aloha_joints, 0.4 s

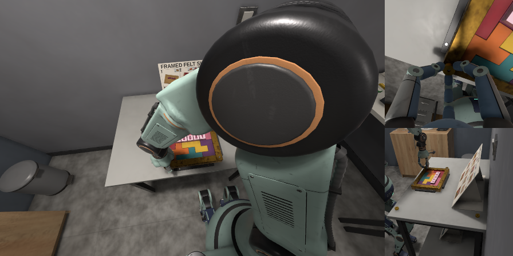R joints -48 20 124 -15 30 158, 239 297 51, 0 1 -100, -12 -99 -1, 20, tips 0 -18 146, 16 9 146, -16 9 146. Torso joints 203. Base. Camera 44 200 656, 52 -7 -85, -14 -99 0
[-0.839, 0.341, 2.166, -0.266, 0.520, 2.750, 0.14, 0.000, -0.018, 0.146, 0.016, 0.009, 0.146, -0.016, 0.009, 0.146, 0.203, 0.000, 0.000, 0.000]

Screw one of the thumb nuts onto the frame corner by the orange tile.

[-0.841, 0.342, 2.164, -0.270, 0.522, 2.950, 0.04, 0.000, -0.009, 0.142, 0.005, 0.003, 0.141, -0.006, 0.002, 0.141, 0.203, 0.000, 0.000, 0.000]
